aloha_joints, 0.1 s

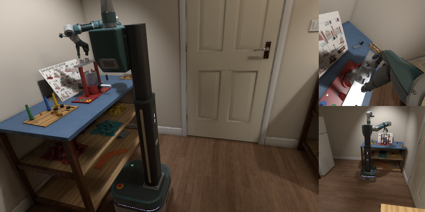R joints 114 52 -115 89 74 -106 119, 557 -367 1097, -4 1 -100, 1 -100 -1, 80, tips 15 -9 124, 20 104 124, 4 68 115, -10 40 66, -22 39 60. Torso joints 738. Base. Camera -514 967 1349, 29 -86 -43, -96 -29 -7
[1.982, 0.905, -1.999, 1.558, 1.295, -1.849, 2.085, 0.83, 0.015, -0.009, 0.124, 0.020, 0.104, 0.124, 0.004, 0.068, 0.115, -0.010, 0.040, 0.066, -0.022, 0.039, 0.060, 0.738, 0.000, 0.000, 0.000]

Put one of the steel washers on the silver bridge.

[1.981, 0.905, -1.999, 1.558, 1.295, -1.849, 2.085, 0.75, 0.015, -0.012, 0.123, 0.016, 0.106, 0.124, 0.006, 0.044, 0.079, -0.010, 0.040, 0.066, -0.021, 0.039, 0.060, 0.738, 0.000, 0.000, 0.000]
